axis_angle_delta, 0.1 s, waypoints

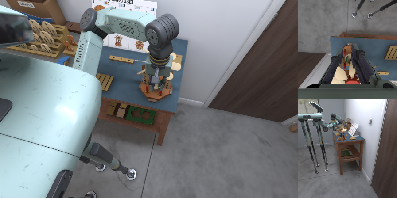R 402 -273 1045, 0 0 -100, -4 100 0, 23. Base. Camera 48 -323 1541, 50 12 -86, 24 -97 0

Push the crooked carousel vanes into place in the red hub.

position: 0.0 0.1 -0.3; rotation: 0.58 0.15 0.80 0.3
base: 0.0 0.0 0.0
